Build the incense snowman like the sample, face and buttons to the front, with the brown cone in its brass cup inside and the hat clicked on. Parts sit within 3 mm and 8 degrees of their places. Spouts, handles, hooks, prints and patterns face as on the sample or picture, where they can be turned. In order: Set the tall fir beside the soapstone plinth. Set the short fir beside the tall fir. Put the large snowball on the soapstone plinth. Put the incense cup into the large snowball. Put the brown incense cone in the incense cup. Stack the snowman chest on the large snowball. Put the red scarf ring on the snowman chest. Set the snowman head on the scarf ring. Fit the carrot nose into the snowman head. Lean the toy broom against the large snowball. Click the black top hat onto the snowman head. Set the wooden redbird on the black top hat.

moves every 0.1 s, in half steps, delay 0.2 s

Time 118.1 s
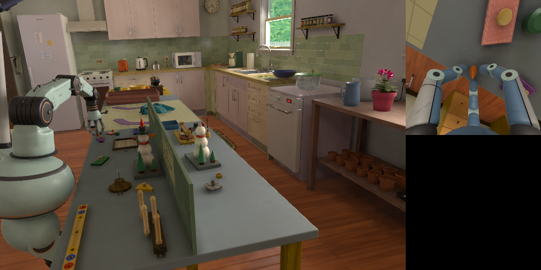C517 R327634716500600506533506406027t500478646i519511646m482511646e332546629

hold
Rt500505500i497498500m504498500
hold
Rt500505500i496498500m504497500
Rt500505500i496498500m504497500
Rt500505500i496498500m504497500
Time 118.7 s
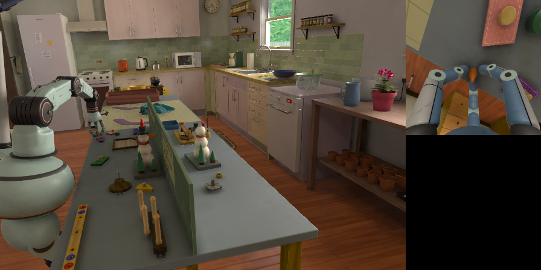C517 R327635716500600506533506406022t500482647i517510646m484510647e332547629

Rt500505500i496497500m504498500
R500502500t500505500i496497500m504498500
Rt500501499i499499499m502499499
Rt500504498i495497497m506496497
Rt500507496i491495495m510494494
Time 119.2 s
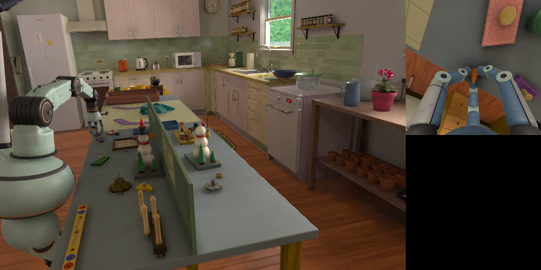C517 R327635716500600506533506406012t500487647i513508647m488507647e332547629

Rt500509495i489494494m511493493
Rt500508496
hold
hold
R503482495
R508462488500498500500
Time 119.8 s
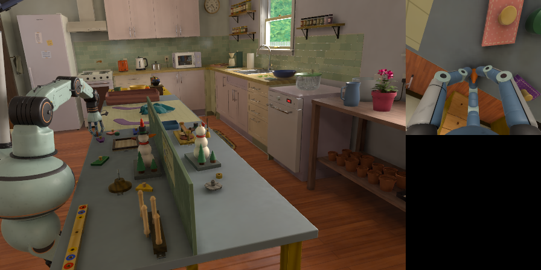C517 R327635716500600506533506406010t500488646i512507646m489506646e332547629

R520448472500496500500
R534444452498494499500
R549440433498492499500
R559442417497490501500
R563448408497488501500
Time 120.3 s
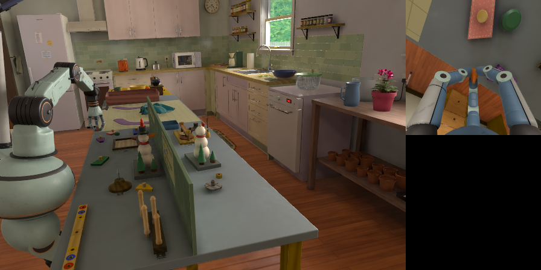C517 R332624708500600506536506407010t500488646i512507646m489506646e335530626

R567454405497488501500
R567456404496488498500
R568456402496488498500
R567456404496488500500
R567456404496488500500
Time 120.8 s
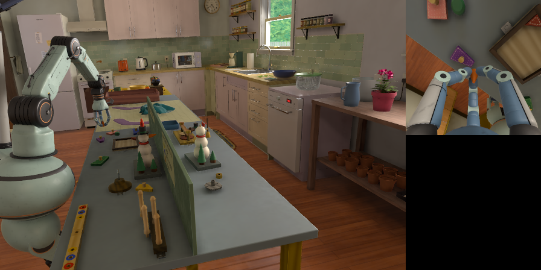C517 R351610683500600506546505411010t500488646i512507646m489506646e346501610

R567458404497488501500
R568458402498488499500
R570456403496488498500
R569456404496488500500
R568456406496488500500
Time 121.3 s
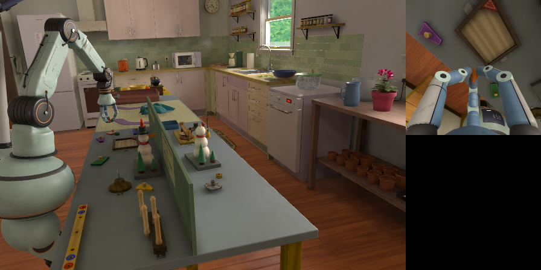C517 R370598657499600505556504417009t500488646i512507646m489506646e354483589

R569456404496486498500
R567456404496488498500
R567456404497488501500
R569456404497488501500
R569456404496488498500
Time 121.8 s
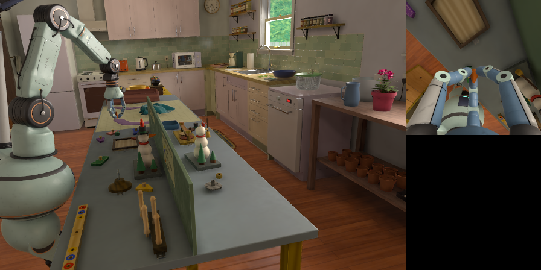C517 R388586631499600503565503424009t500488646i512507646m489506646e355473569

R571456405496488498500
R571456405496488498500
R569458404496488498500
R568458406496488498500
R565458413498488499500
